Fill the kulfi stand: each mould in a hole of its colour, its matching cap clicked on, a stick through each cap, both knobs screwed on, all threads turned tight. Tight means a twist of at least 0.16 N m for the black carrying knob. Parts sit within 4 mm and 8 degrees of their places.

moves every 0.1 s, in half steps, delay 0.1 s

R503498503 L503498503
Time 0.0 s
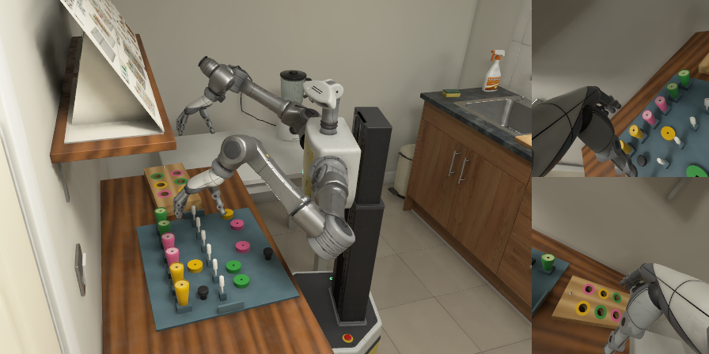C530 R436688663500600500400500493104t509490633i525612635m507613635r489613631e468662748 L457690528500600500600500506104t509510633i525388635m507387635r489387631e548691501

B500502503
B498506512
B496512525
B495518537
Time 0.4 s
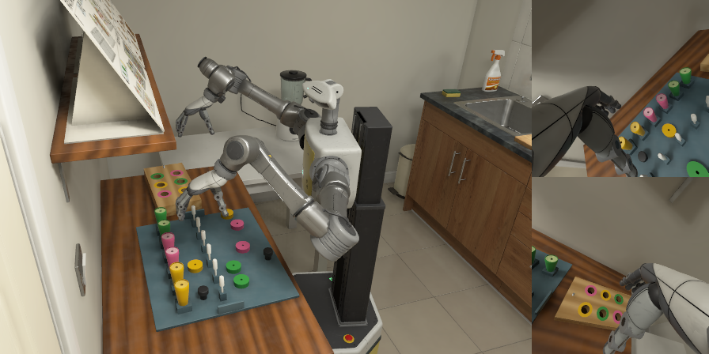C530 R436689659500600499400500491104t509490633i525612635m507613635r489613631e467662745 L460690524501600500600499509104t509510633i525388635m507387635r489387631e551691500

B494523548
B492528557
B490532565
B489535571
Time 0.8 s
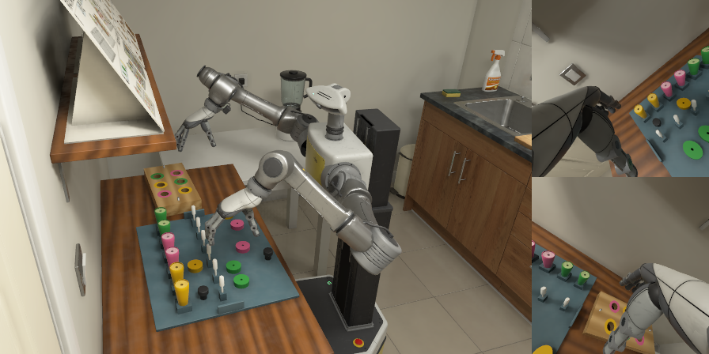C530 R441688626500600500403500476104t509490633i525612635m507613635r489613631e459662720 L486690497501600500597499524104t509510633i525388635m507387635r489387631e577691489

B488536575
B488537577
B488537577
L502496504 B488536574
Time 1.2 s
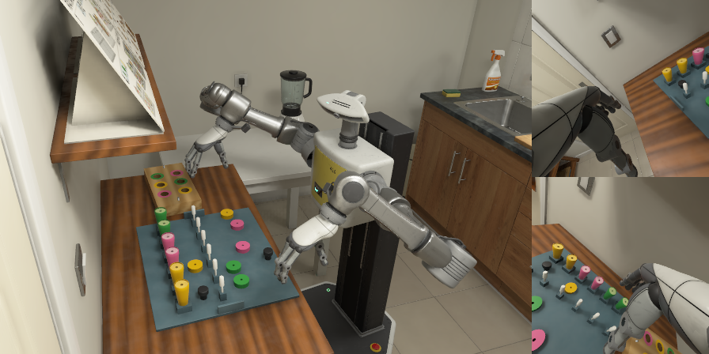C530 R459688581500600500411500455104t509490633i525612635m507613635r489613631e455662678 L532690465500600501589500545104t509510633i525388635m507387635r489387631e620691478

B489534569
B491530562
B492526553
R496500505 B494521543
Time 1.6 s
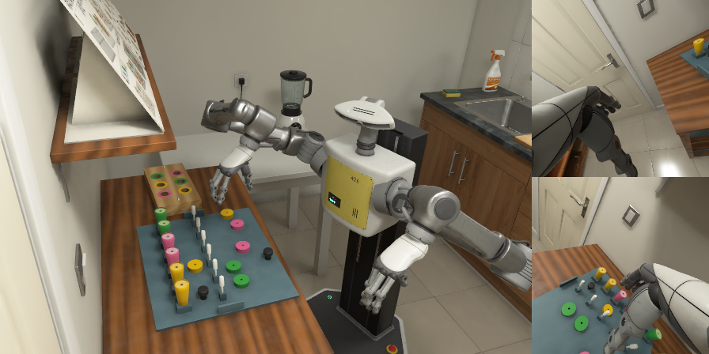C530 R482688546500600500422500438104t509490633i525612635m507613635r489613631e459662639 L577690447500600501579500562104t509510633i525388635m507387635r489387631e663691477

B496515532
B497510520
B499504508
hold
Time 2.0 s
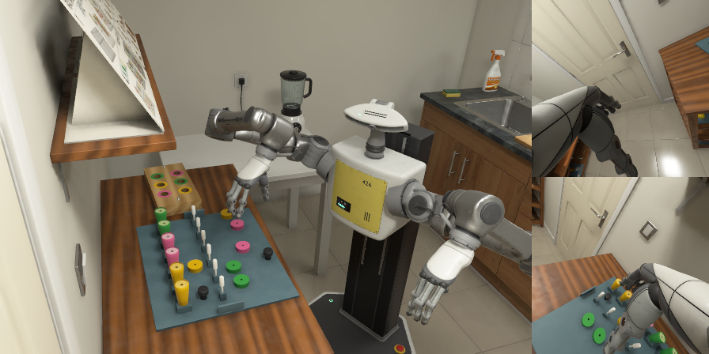C530 R494688533500600500427500431104t509490633i525612635m507613635r489613631e464662620 L596690442500600501573500568104t509510633i525388635m507387635r489387631e683691480

hold
hold
hold
hold
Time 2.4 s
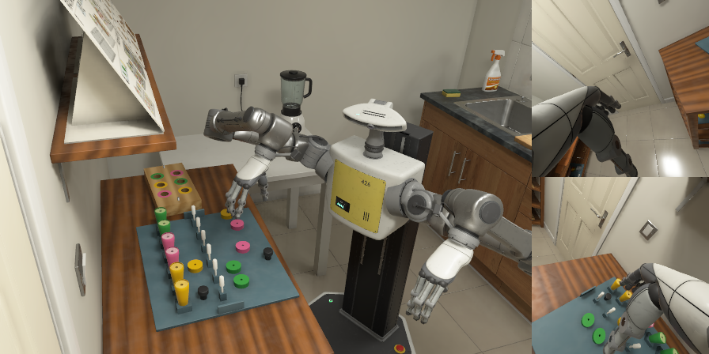C530 R493688533500600500427500431104t509490633i525612635m507613635r489613631e464662619 L596690442500600500573500568104t509510633i525388635m507387635r489387631e683691480

hold
hold
hold
R502494504 L502492504
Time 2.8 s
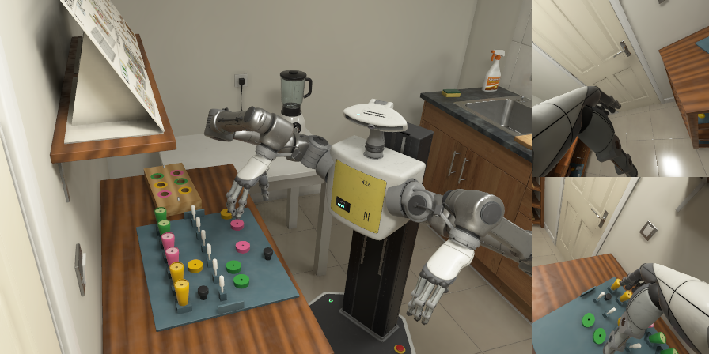C530 R493688533500600500427500431104t509490633i525612635m507613635r489613631e464662619 L596690442500600500573500568104t509510633i525388635m507387635r489387631e683691480

R502484504e501488497 L502484504e499486498
R501476502e499478498 L502476504e499478498
R499468503e499470498 L500468504e499470498
R500462504e499466498 L500462504e497462499
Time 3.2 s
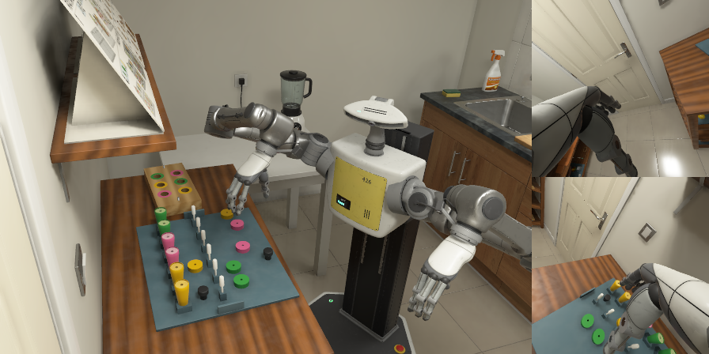C530 R494685533500600500427500431104t509490633i525612635m507613635r489613631e464659619 L596686442500600500573500568104t509510633i525388635m507387635r489387631e683688480

R500454504e501460497 L500452504e497454499
R500446504e503456496 L502446504e497450499
R500450504e501458497 L502450504e497454499
R501456502e501460497 L500454504e496458497
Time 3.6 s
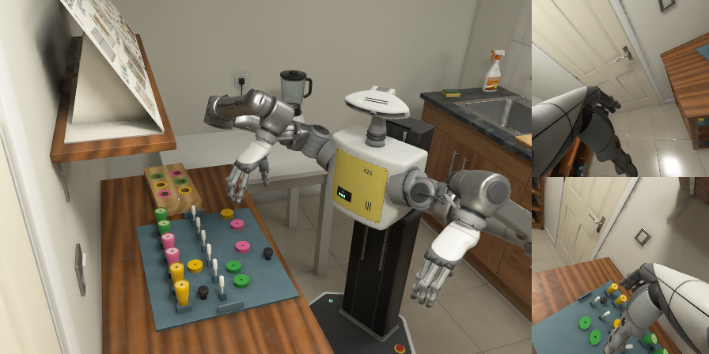C530 R494673533500600500427500432104t509490633i525612635m507613635r489613631e465648619 L596675442500600500573500568104t509510633i525388635m507387635r489387631e683676480

R501462502e501462497 L499460503e496462497
R499460503e501464497 L501460502e497462499
R500460504e499466498 L502462504e499462498
R500460504e498464496 L500462504e499464498
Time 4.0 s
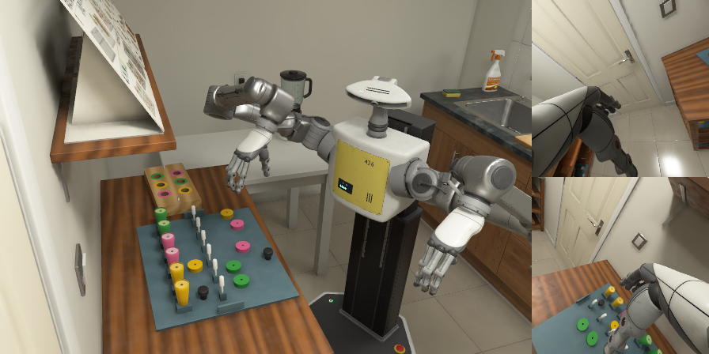C530 R493666533500600500427500432104t509490633i525612635m507613635r489613631e465641619 L596667442500600500573500568104t509510633i525388635m507387635r489387631e683670480

R500456504e501458497 L500454504e496458497
R500456504e501460497 L500454504e497456499
R500458504e500462496 L502458504e499460498
R502458504e500460496 L502458504e499460498
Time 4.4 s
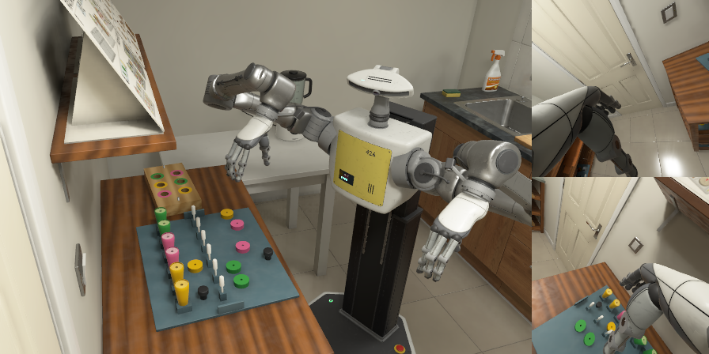C530 R493656533500600500427500432104t509490633i525612635m507613635r489613631e465630619 L596657442500600500573500568104t509510633i525388635m507387635r489387631e683659480

R501458502e501460497 L500458504e499458498
R499460503e501462497 L500458504e497460499
R500460504e499464498 L500460504e496462497
R500458504e499462498 L500456504e497460499
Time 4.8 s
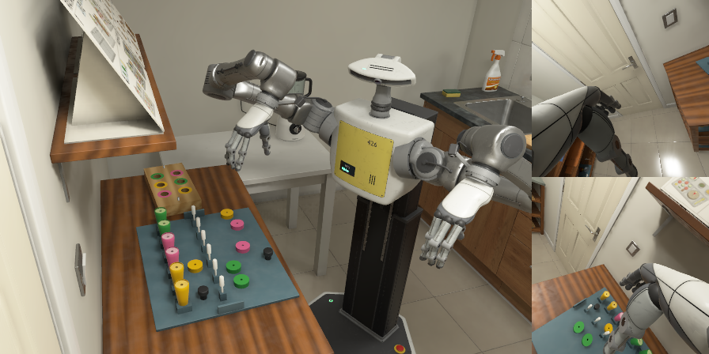C530 R494648533500600500427500432104t509490633i525612635m507613635r489613631e465624619 L596650442500600500573500568104t509510633i525388635m507387635r489387631e683652480

R500460504e500462496 L502458504e497460499
R500458504e500462496 L502458504e499460498
R500456504e500460496 L500458504e497460499
R500458504e501460497 L500456504e497458499
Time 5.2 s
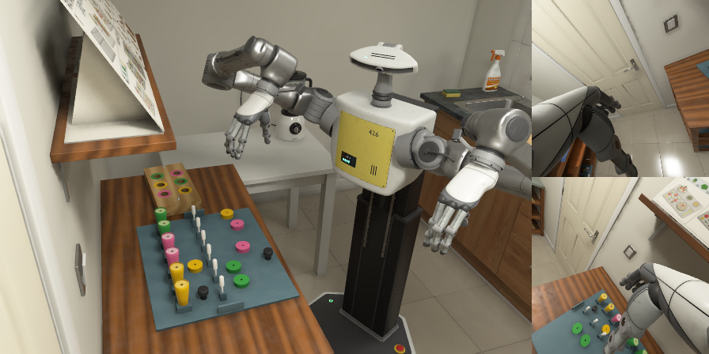C530 R494639533500600500427500432104t509490633i525612635m507613635r489613631e465615619 L596641442500600500573500568104t509510633i525388635m507387635r489387631e683643480

R500458504e501462497 L500458504e497460499
R500460504e500464496 L503460505e497462499
R499460503e500462496 L502460504e499462498
R501456502e501460497 L500454504e496458497
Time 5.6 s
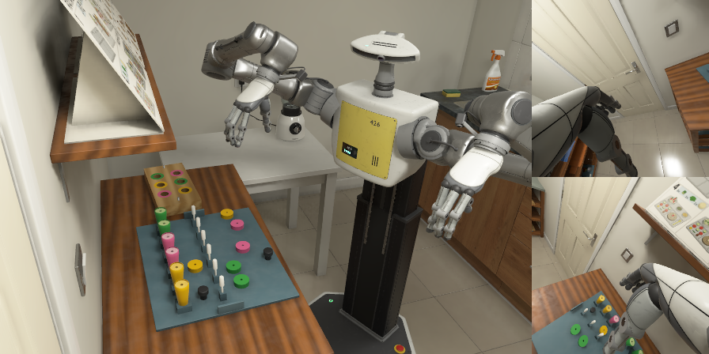C530 R493631533500600500427500432104t509490633i525612635m507613635r489613631e465606619 L596632442500600500573500568104t509510633i525388635m507387635r489387631e683635480

R502460504e501462497 L500458504e496460497
R500460504e499464498 L500460504e497462499
R498462505e499466498 L500462504e499464498
R500468504e498468496 L503466505e499468498
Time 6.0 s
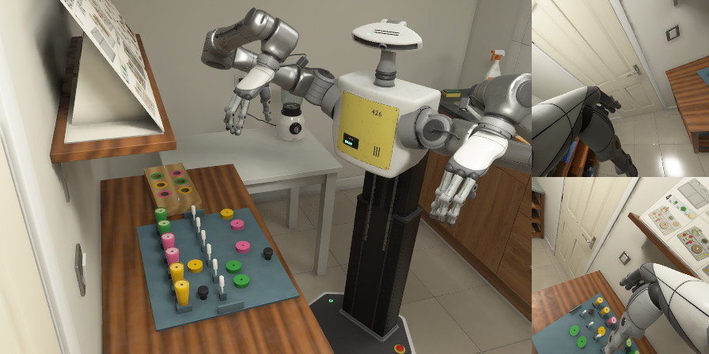C530 R494622533500600500427500431104t509490633i525612635m507613635r489613631e465597619 L596624442500600500573500568104t509510633i525388635m507387635r489387631e683626480

R500478504e496474497 L503476505e499478498
R500486504 L500486504e499486498
R500494504
hold
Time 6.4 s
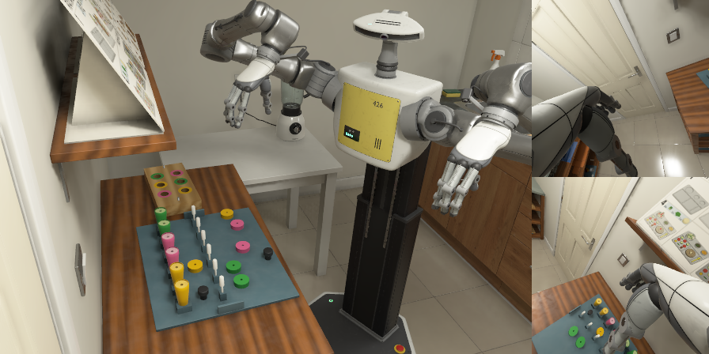C530 R494618533500600500427500431104t509490633i525612635m507613635r489613631e464591619 L596620442500600500573500568104t509510633i525388635m507387635r489387631e683621480

hold
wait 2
E487504
E460511
E425521
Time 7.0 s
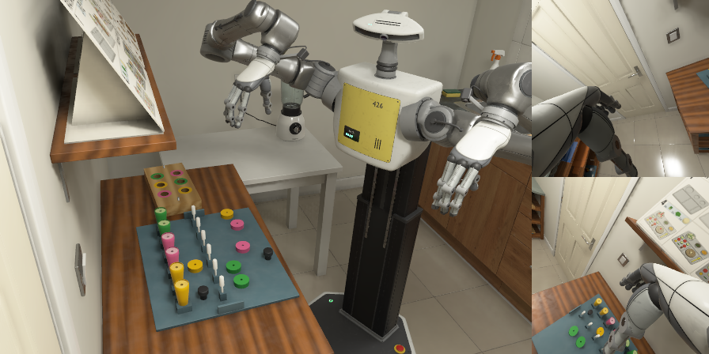C530 R494618533500600500427500431104t509490633i525612635m507613635r489613631e464592619 L596620442500600500573500568104t509510633i525388635m507387635r489387631e683621480

E394529
E375535
E371536
E383533
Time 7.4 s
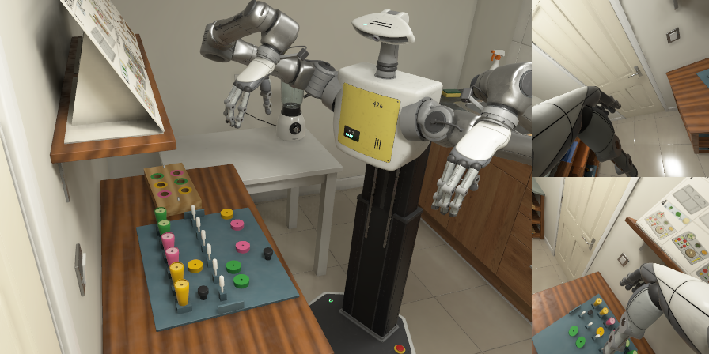C530 R494618533500600500427500431104t509490633i525612635m507613635r489613631e464592619 L596620442500600500573500568104t509510633i525388635m507387635r489387631e683621480

E410525
E446515
hold
hold
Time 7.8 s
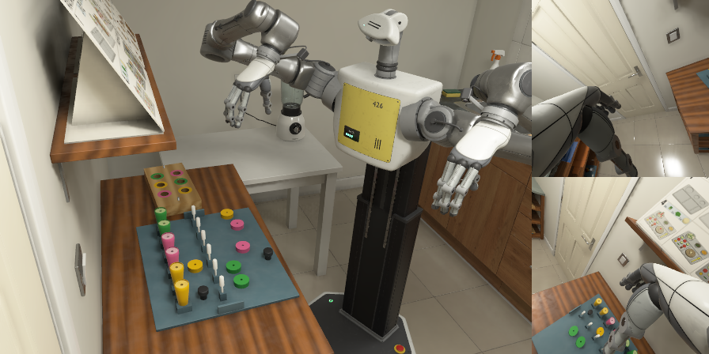C530 R494618533500600500427500431104t509490633i525612635m507613635r489613631e464592619 L596620442500600500573500568104t509510633i525388635m507387635r489387631e683621480

hold
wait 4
Rr500498500
Rr499474500
Ri501500500r499442481
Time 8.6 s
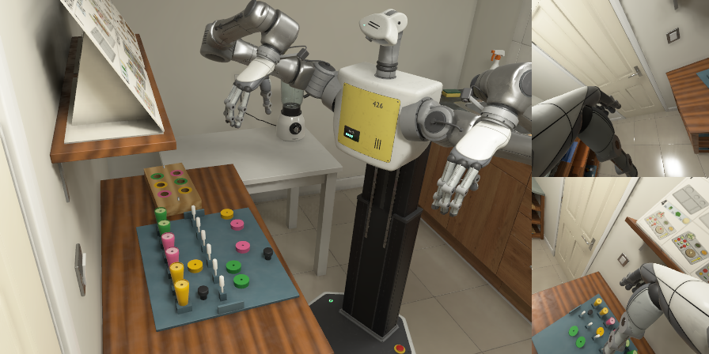C530 R494618533500600500427500431104t509490633i525612635m507613635r489613631e464592619 L596620442500600500573500568104t509510633i525388635m507387635r489387631e683621480

Rr500437454
Rr501461446
Rr502487464
Rr501498486
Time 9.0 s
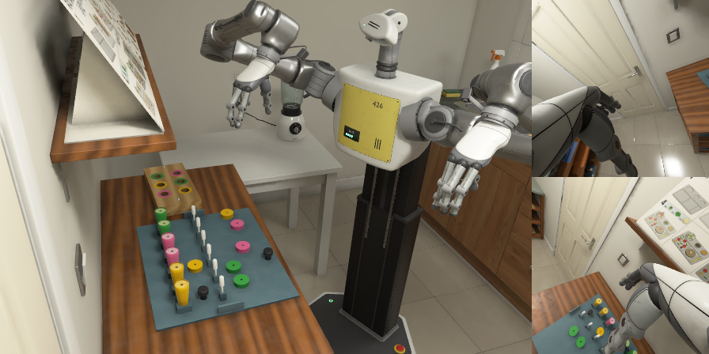C530 R494618533500600500427500432104t509490633i526612635m507613635r488545589e464592619 L596620442500600500573500568104t509510633i525388635m507387635r489387631e683621480

Rr501499493
Rr500501495
R503502503500500498500
R512506503500498492500
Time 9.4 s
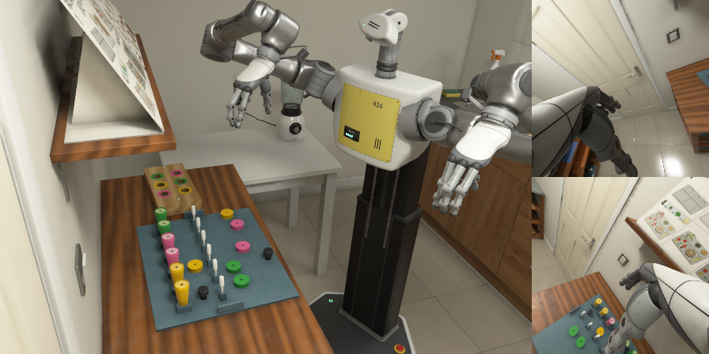C530 R494618533500600500427500431104t509490633i526612635m507613635r489543572e464591619 L596620442500600500573500568104t509510633i525388635m507387635r489387631e683621480

R522512501499494485500
R533518501499492477500e492522498 L501498504
R545522501496490469500e490528500
R557522502496488460500e486538499
